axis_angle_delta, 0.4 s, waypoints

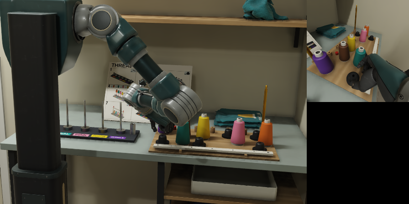R 387 -318 72, 48 3 -88, 6 -100 0, 29, tips 15 16 125, 15 77 126, 6 44 74, -10 40 66, -22 39 59. Base. Camera -1160 -483 602, 96 13 -26, 14 -99 2

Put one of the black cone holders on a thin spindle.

position: -0.1 -0.8 -0.8; rotation: 0.11 -0.27 -0.96 5.1; gripper: 2.9; thumb: 0.0 0.0 0.0; index: 0.0 -0.1 0.0; middle: 0.0 0.0 0.1; ring: 0.0 0.0 0.0; little: 0.0 0.0 -0.1
base: 0.0 0.0 0.0
